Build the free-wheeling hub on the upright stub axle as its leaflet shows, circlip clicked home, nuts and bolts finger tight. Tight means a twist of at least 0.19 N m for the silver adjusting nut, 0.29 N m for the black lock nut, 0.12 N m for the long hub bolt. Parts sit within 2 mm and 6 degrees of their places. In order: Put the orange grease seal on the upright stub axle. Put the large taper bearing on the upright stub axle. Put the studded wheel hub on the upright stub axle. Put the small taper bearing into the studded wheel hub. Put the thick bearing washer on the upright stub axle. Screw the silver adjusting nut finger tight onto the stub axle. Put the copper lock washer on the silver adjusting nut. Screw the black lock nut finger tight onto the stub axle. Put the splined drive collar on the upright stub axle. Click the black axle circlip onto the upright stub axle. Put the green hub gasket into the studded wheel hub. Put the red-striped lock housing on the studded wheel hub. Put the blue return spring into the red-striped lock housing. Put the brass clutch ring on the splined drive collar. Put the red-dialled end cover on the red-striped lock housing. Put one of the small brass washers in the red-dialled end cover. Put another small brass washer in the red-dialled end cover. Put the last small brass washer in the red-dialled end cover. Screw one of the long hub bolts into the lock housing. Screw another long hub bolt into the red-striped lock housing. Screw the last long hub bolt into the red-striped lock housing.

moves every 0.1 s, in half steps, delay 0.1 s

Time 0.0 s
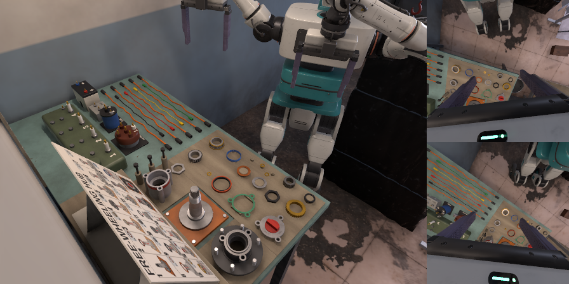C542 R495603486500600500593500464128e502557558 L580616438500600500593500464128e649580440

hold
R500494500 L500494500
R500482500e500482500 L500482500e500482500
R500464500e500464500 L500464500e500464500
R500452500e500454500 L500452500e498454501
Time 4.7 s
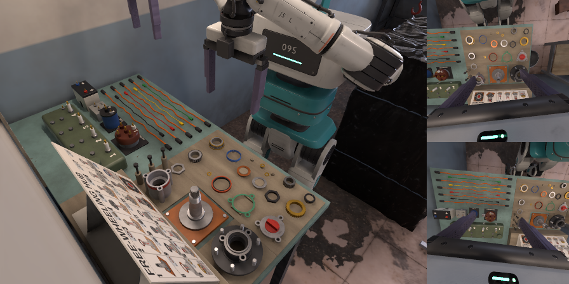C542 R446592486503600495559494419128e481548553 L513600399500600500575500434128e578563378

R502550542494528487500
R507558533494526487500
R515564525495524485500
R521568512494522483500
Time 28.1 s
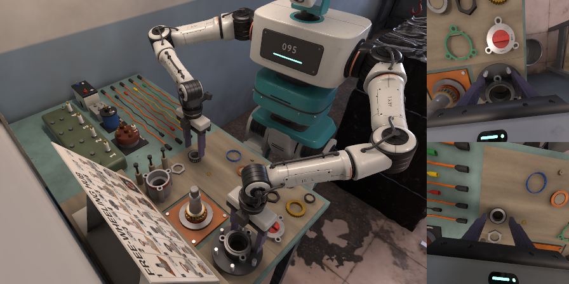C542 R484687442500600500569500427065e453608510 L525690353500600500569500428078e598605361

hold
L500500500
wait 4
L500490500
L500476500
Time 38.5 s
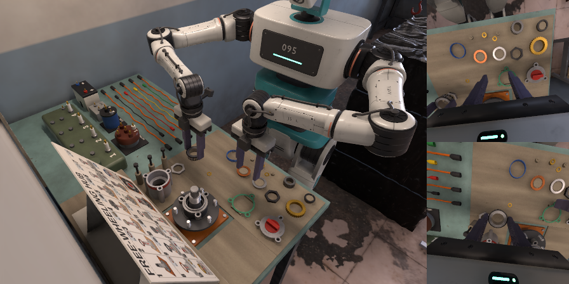C542 R485669421500600501569501427056e456601489 L534676405500600500569500427060e594595362

R504448412e527470430 L552560529
R504450412e534468425 L537552521
R503452410e539470428 L523540511500500500500
R503456410 L512526504
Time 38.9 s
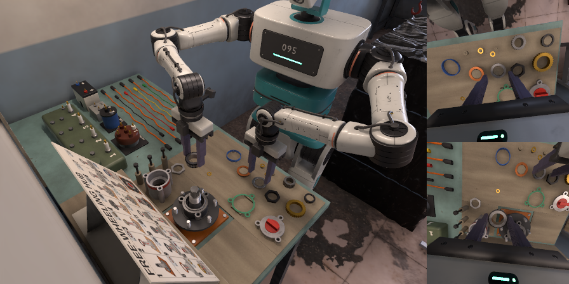C542 R486658402500600501569501427056e464595472 L542687410500600500569500427060e597602361

R503460408 L503512501
R504468412
R503480421
R501494436
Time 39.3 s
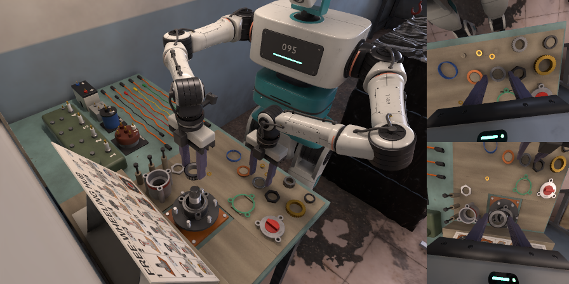C542 R488651383500600501569501427056e478591456 L543689410500600500569500427060e597602361

R501508460
R499514479
R497512492
hold
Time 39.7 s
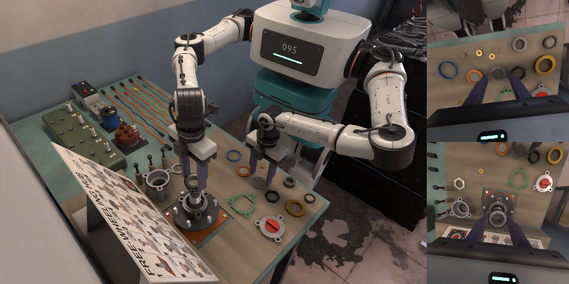C542 R488653377500600501569501427056e484591451 L543689410500600500569500427060e597602361

hold
hold
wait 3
R500514500
R500530500
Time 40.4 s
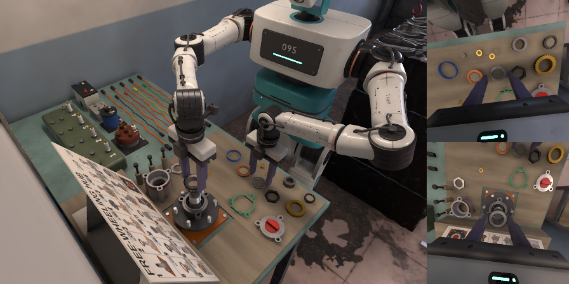C542 R488655377500600500569501427056e484592452 L543689410500600500569500427060e597602361

R500540500
R500540500
R501532502
R500524500
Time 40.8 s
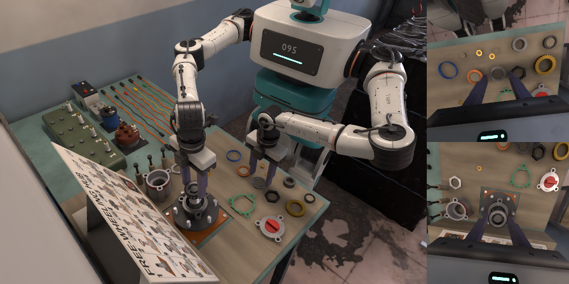C542 R488662377500600501569501427056e483596452 L543689410500600500569500427060e597602361

R500528500
R500534500
R500534500
R502530499
